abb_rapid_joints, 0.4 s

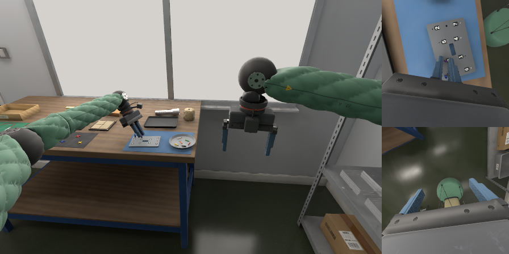R joints 96 37 -82 118 -81 98 -98, 640 -49 230, 0 0 -100, 0 -100 0, 110. L joints 80 42 -80 50 113 -91 -98, 974 449 31, -13 -49 -86, -96 26 0, 13. Torso joints 615. Camera 155 20 550, 86 17 -47, 19 -98 0
T_ROB_R: MoveAbsJ [96.0,36.5,-81.5,117.7,-80.5,98.3,-97.8], vmax, fine, tool0;
T_ROB_R: g_MoveTo 110.0;
T_ROB_L: MoveAbsJ [80.3,42.1,-80.4,50.2,112.5,-91.4,-98.0], vmax, fine, tool0;
T_ROB_L: g_MoveTo 13.2;
Set_torso [615.2];

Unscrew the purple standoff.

T_ROB_R: MoveAbsJ [95.9,36.6,-81.6,117.8,-80.6,98.3,-97.7], vmax, fine, tool0;
T_ROB_L: MoveAbsJ [81.0,40.6,-81.6,47.9,112.4,-94.0,-103.8], vmax, fine, tool0;
T_ROB_L: g_MoveTo 0.2;
Set_torso [617.0];
